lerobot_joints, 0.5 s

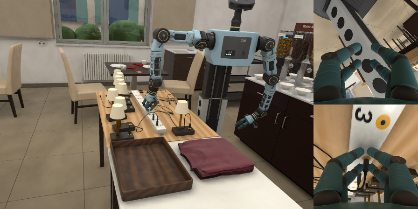R joints -36 103 -51 101 74 -21 88, 51 -556 858, -31 -12 -94, 43 -90 -3, 4, tips 18 -10 131, 19 10 131, -19 11 132, -19 -11 132. L joints -6 32 -98 32 7 51 -146, -26 223 668, -10 -77 -63, 66 -53 53, 17, tips 19 17 131, 19 -17 131, -19 -16 131, -19 17 131. Torso joints 862. Base. Camera 1550 -751 1465, -92 16 -36, 14 99 7
{"right_j1.pos": -36.2, "right_j2.pos": 102.5, "right_j3.pos": -51.3, "right_j4.pos": 101.3, "right_j5.pos": 74.5, "right_j6.pos": -21.3, "right_j7.pos": 87.7, "right_grip.pos": 4, "right_thumb_x.pos": 18.4, "right_thumb_y.pos": -10.2, "right_thumb_z.pos": 130.9, "right_index_x.pos": 18.6, "right_index_y.pos": 10.2, "right_index_z.pos": 130.9, "right_middle_x.pos": -18.6, "right_middle_y.pos": 10.9, "right_middle_z.pos": 131.6, "right_ring_x.pos": -18.6, "right_ring_y.pos": -11.3, "right_ring_z.pos": 131.7, "left_j1.pos": -5.5, "left_j2.pos": 32.5, "left_j3.pos": -97.8, "left_j4.pos": 31.7, "left_j5.pos": 7.2, "left_j6.pos": 51.1, "left_j7.pos": -146.0, "left_grip.pos": 15, "left_thumb_x.pos": 18.6, "left_thumb_y.pos": 16.8, "left_thumb_z.pos": 131.2, "left_index_x.pos": 18.6, "left_index_y.pos": -16.6, "left_index_z.pos": 131.1, "left_middle_x.pos": -18.6, "left_middle_y.pos": -16.4, "left_middle_z.pos": 131.0, "left_ring_x.pos": -18.6, "left_ring_y.pos": 16.7, "left_ring_z.pos": 131.1, "t1.pos": 862.4, "forward.pos": 0.0, "left.pos": 0.0, "turn_left.pos": 0.0}

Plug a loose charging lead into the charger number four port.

{"right_j1.pos": -34.6, "right_j2.pos": 103.8, "right_j3.pos": -56.7, "right_j4.pos": 99.5, "right_j5.pos": 97.4, "right_j6.pos": -11.6, "right_j7.pos": 64.4, "right_grip.pos": 4, "right_thumb_x.pos": 18.4, "right_thumb_y.pos": -10.0, "right_thumb_z.pos": 131.2, "right_index_x.pos": 18.6, "right_index_y.pos": 9.6, "right_index_z.pos": 130.9, "right_middle_x.pos": -18.6, "right_middle_y.pos": -15.2, "right_middle_z.pos": 116.6, "right_ring_x.pos": -18.6, "right_ring_y.pos": 17.7, "right_ring_z.pos": 114.7, "left_j1.pos": -5.5, "left_j2.pos": 32.5, "left_j3.pos": -97.8, "left_j4.pos": 31.7, "left_j5.pos": 7.2, "left_j6.pos": 51.1, "left_j7.pos": -146.0, "left_grip.pos": 16, "left_thumb_x.pos": 18.6, "left_thumb_y.pos": 16.4, "left_thumb_z.pos": 130.7, "left_index_x.pos": 18.6, "left_index_y.pos": -17.2, "left_index_z.pos": 130.6, "left_middle_x.pos": -18.6, "left_middle_y.pos": -16.8, "left_middle_z.pos": 131.1, "left_ring_x.pos": -18.6, "left_ring_y.pos": 16.5, "left_ring_z.pos": 131.1, "t1.pos": 862.4, "forward.pos": 0.1, "left.pos": 0.1, "turn_left.pos": 0.0}
